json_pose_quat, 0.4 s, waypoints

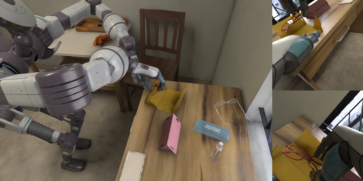R 749 15 864, 22 -11 -97, 96 -14 23, 36, tips 22 29 153, 30 85 154, 6 86 154. L 615 179 753, -12 -18 -98, -69 72 -5, 35, tips 73 -128 91, 37 -178 119, 6 -189 126. Base. Camera 766 -667 1548, -12 69 -71, 99 8 -10
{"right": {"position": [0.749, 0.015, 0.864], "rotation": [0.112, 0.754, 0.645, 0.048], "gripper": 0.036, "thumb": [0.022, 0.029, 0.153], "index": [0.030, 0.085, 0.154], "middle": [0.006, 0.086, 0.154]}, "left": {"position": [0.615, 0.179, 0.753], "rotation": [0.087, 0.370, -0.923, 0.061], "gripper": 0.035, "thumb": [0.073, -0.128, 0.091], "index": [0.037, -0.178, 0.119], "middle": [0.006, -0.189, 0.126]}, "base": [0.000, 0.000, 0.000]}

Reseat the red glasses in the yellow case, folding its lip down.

{"right": {"gripper": 0.021, "thumb": [0.021, 0.035, 0.152], "index": [0.030, 0.082, 0.154], "middle": [0.006, 0.083, 0.153]}, "left": {"position": [0.625, 0.185, 0.749], "rotation": [0.088, 0.355, -0.929, 0.064], "thumb": [0.072, -0.128, 0.091], "index": [0.037, -0.177, 0.119], "middle": [0.006, -0.190, 0.125]}}
